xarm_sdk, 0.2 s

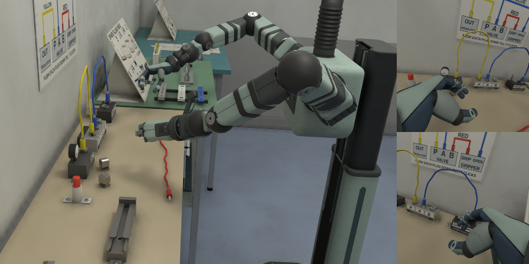R 582 -222 123, 23 59 -78, 97 -11 20, 32, tips 13 17 104, 20 62 105, 6 62 105, -8 34 56. L 539 162 121, 18 -84 -52, -97 -23 3, 32, tips 13 -17 104, 20 -61 105, 5 -62 105, -8 -34 56. Base. Camera 452 1344 621, -3 -92 -39, -100 1 7
right.set_servo_cartesian([582.4, -222.1, 122.6, 165.7, -36.6, 92.2])
right.set_gripper_position(334)
right.move_thumb(12.7, 17.3, 104.1)
right.move_index(20.0, 61.5, 105.4)
right.move_middle(5.5, 61.7, 105.2)
right.move_ring(-8.2, 33.6, 55.8)
left.set_servo_cartesian([538.5, 162.3, 120.9, 176.9, -58.6, -74.3])
left.set_gripper_position(333)
left.move_thumb(12.5, -17.2, 104.4)
left.move_index(19.8, -61.0, 105.0)
left.move_middle(5.2, -61.7, 105.4)
left.move_ring(-8.4, -34.2, 55.7)
base.move(0.0, 0.0, 0.0)

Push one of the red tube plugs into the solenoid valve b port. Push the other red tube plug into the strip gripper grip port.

right.set_servo_cartesian([572.8, -212.8, 119.0, 168.9, -29.8, 93.4])
right.set_gripper_position(332)
right.move_thumb(12.8, 17.1, 104.1)
right.move_ring(-8.2, 33.6, 55.4)
left.set_servo_cartesian([528.8, 181.3, 117.9, 177.5, -49.1, -76.8])
left.set_gripper_position(329)
left.move_thumb(12.6, -17.0, 104.4)
left.move_middle(4.9, -61.4, 105.3)
left.move_ring(-8.4, -34.2, 55.8)
base.move(0.0, -0.1, 0.0)
